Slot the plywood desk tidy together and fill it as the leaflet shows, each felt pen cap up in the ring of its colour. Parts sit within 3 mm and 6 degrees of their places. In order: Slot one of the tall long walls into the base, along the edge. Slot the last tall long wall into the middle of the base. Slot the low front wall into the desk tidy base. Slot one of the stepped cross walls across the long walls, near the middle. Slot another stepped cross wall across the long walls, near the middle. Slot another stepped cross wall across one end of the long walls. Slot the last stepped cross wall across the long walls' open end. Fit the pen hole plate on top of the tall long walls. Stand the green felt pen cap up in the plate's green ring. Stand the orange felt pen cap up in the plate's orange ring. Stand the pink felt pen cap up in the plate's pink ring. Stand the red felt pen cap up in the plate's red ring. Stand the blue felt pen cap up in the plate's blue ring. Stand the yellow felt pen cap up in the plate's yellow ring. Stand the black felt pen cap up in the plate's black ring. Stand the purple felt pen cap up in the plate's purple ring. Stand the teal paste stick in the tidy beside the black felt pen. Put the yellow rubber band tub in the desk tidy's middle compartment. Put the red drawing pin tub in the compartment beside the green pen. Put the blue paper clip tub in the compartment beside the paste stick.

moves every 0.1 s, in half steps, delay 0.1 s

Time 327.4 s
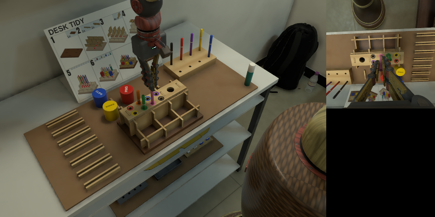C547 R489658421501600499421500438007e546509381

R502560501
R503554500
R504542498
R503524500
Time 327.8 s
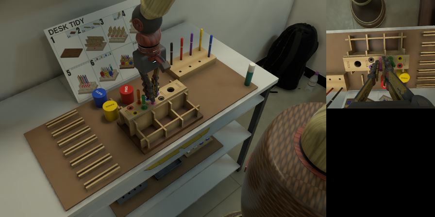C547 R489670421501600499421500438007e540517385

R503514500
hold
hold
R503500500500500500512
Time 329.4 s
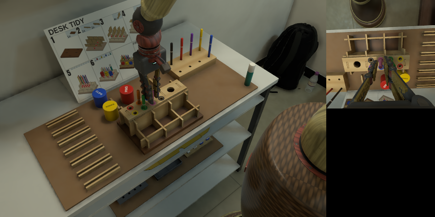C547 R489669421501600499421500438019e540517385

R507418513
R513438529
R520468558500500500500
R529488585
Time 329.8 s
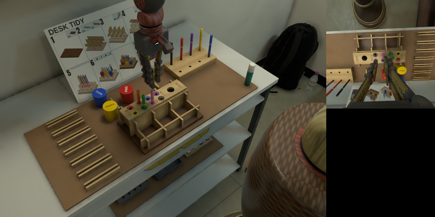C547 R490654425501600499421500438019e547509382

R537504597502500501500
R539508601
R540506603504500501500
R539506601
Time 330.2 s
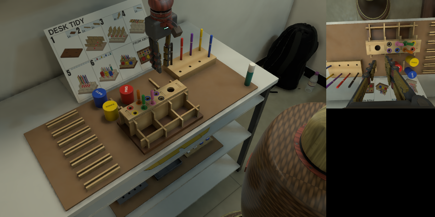C547 R497655447500600500421499438028e550512392

R537506600504500501500
R536506602
R537506603503500503500
R537508600
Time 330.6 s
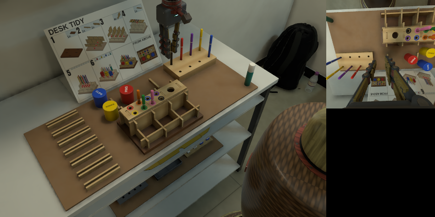C547 R505657469499600501421499438028e553517404

R538508598504500501500
R537508597
R530506586504500501500
R527506571504500501500
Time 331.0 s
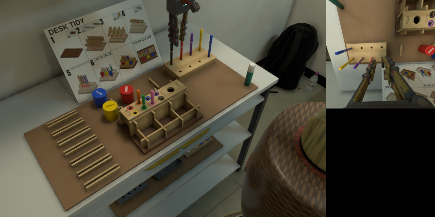C547 R513660491497600502421499438028e556525416

R519502549
R511500527
R505498509
hold
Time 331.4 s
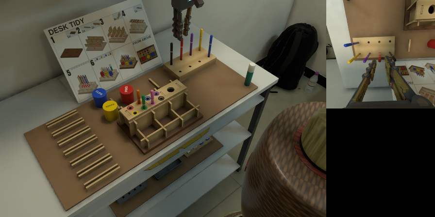C547 R516661501497600503421499438028e558531422

R500496497
hold
hold
hold
hold
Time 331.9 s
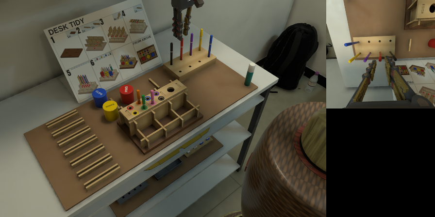C547 R516661501497600503421500438028e558531422

R501496496
R499496494
R499494494
hold
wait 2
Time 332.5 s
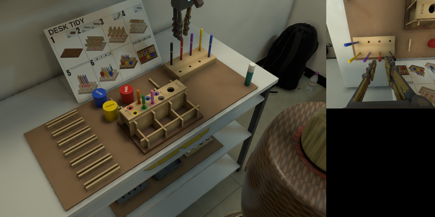C547 R516661501497600503421500438028e558531422

R501504498498500499500
R503514500495500496500
R503534500495500496500
R501548498497500497500
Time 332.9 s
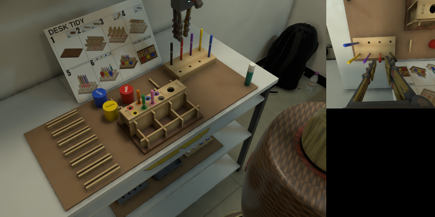C547 R516664501499600501421500438028e557533423

R503550497
R501540496
R501526496
R501514496
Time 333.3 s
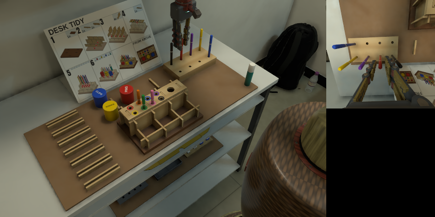C547 R516674501500600500421500438028e555540427

hold
hold
hold
R501496498500500500472
hold
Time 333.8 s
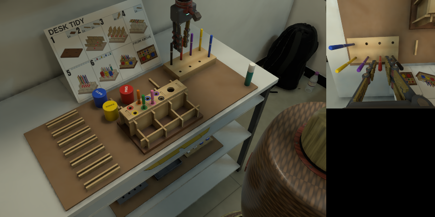C547 R516676501500600500421500438028e555541427

hold
hold
hold
hold
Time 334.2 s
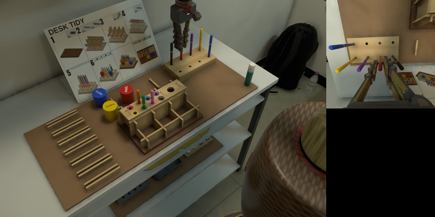C547 R516676501500600500421500438015e555541428

hold
hold
hold
hold
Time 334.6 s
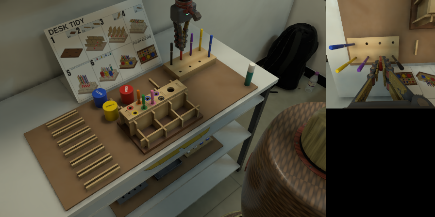C547 R516676501500600500421500438008e555541428

hold
hold
R500482497
R500466497
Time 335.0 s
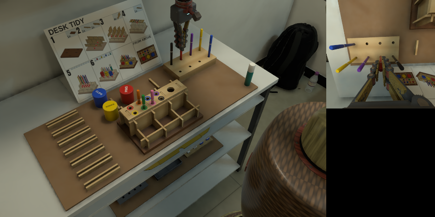C547 R516676501500600500421500438007e555541427

R499440494
R499426492
R495432478
R493452461
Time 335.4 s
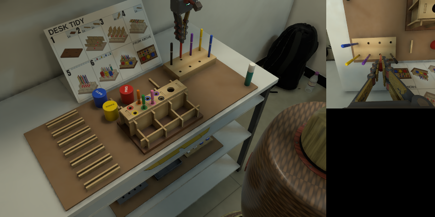C547 R516664500499600501421500438007e556535424

R485466436
R475466417
R468464407
R463460406
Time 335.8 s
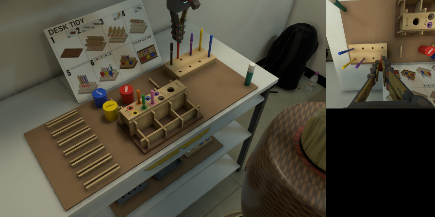C547 R512656486500600501421500438007e556525415

R461458409
R458458412
R454460414
R450458416
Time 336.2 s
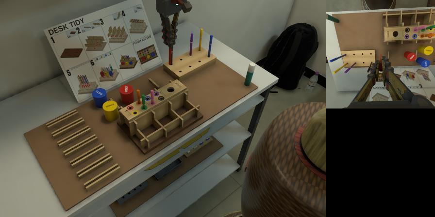C547 R503648467500600501421500438007e554515402

R449458414
R449458414
R447458416
R446458417
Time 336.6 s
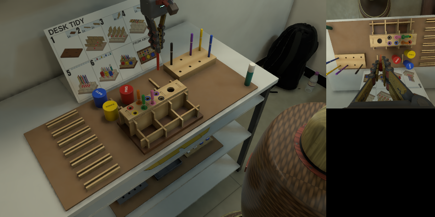C547 R492640449500600501421501438007e552508391

R446458417
R448460419497498500500
R449468417
R450480418
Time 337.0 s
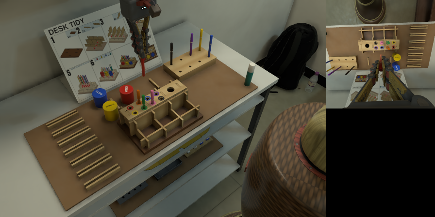C547 R480632431500600501422501438007e550504380

R460504429
R469530443
R479552462
R488558477
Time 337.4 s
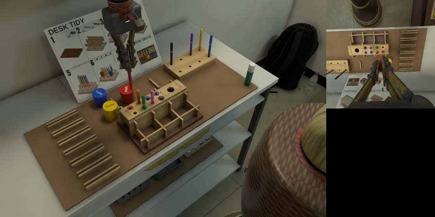C547 R472635417501600500422501437007e546504374

R494544488
R499526492
R502510494
R504500498
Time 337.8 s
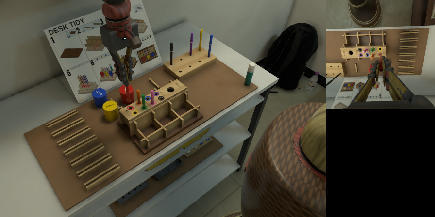C547 R470644414500600500422500438007e541508375

hold
hold
hold
hold
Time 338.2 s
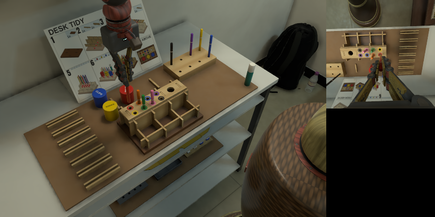C547 R470644414500600500422500437007e541508375

hold
hold
R504496501
R505498504
R505498504
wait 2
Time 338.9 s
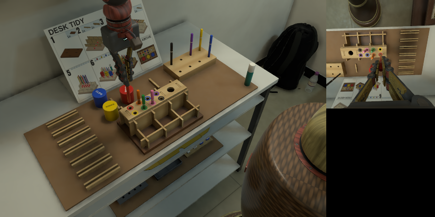C547 R470645414500600500422500437007e541508375

hold
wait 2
R501520508500502500500
R498540512
R500542510
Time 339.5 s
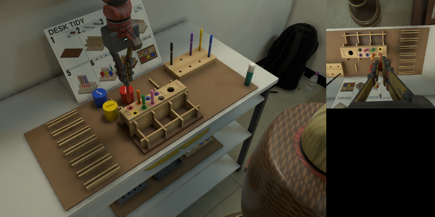C547 R470646415500600500422500438007e540509376

R501528506
R504514501
R504508498
R504506498500500500500
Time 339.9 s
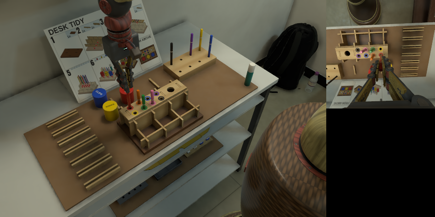C547 R470654416501600500421500438007e537513378

R503508500
R502504501
hold
hold
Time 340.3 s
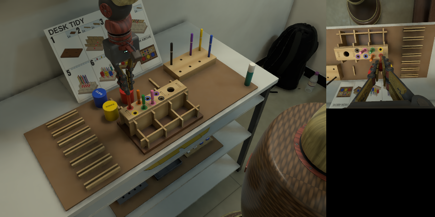C547 R470656416501600500421500438007e536514379

hold
R504516501
R503536500
R503556500
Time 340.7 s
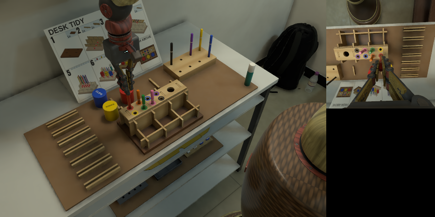C547 R470657416501600500421500438007e536515379

R502560501
R504554501
R504540501502500501500
R503524500
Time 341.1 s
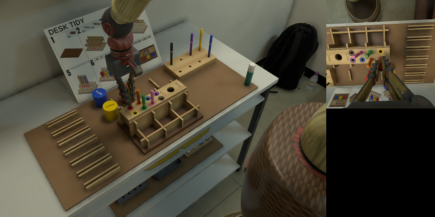C547 R470670416501600499421501438007e531522382

R503514500
R503504500
hold
hold
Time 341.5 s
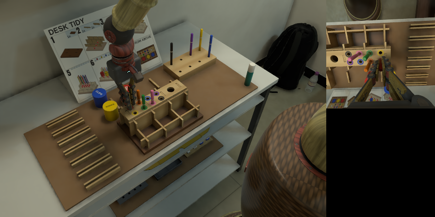C547 R470673416501600500421501438007e529524382

R503502500500500500512
hold
hold
hold
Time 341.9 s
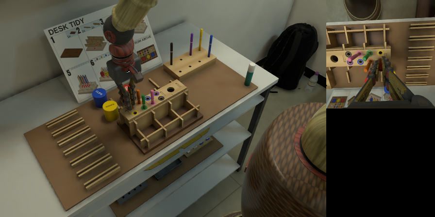C547 R470673416501600500421501438007e529524382

hold
hold
hold
hold
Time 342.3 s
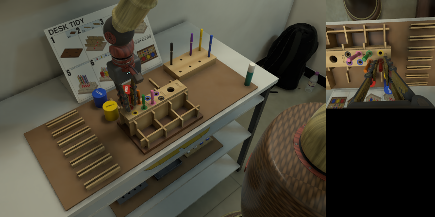C547 R470674416501600500421501438019e529524382

hold
hold
hold
R503482503
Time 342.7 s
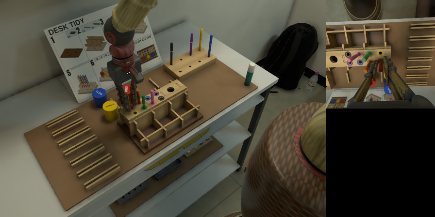C547 R470674416501600500421501438019e529524382

R504462501
R502434501
R503414503
R510414510
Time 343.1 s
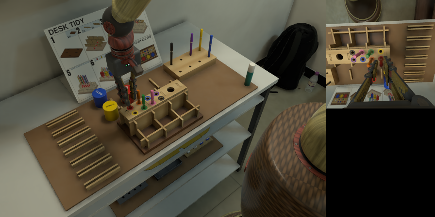C547 R470664416500600501421501438019e532520381

R522434521498500499509
R539462544
R553486564
R569502577
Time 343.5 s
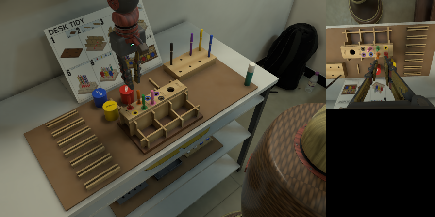C547 R475653423500600500421500438020e539512380

R574504581
R575502582
R574502581
R572504582
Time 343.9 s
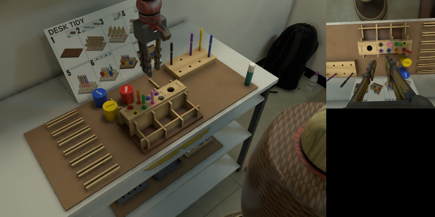C547 R491654440500600499421500438028e546512389

R572506582
R572506582
R572504582
R572502582
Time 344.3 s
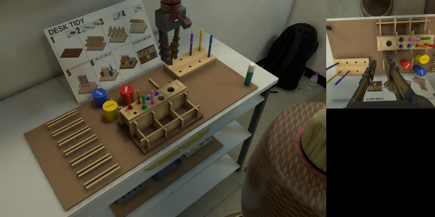C547 R506656458500600499421499438028e553514398

R572504579
R572506579
R572504579
R572504579
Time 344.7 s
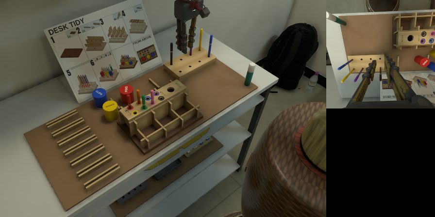C547 R521658476500600499421499438028e560518408

R572504579
R571504581
R569504577
R561504568
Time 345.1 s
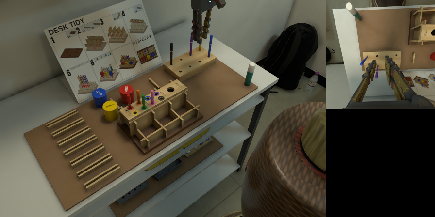C547 R536659494500600499421499438028e567523418

R553504556
R537504538
R522500523
R509498508500500500500
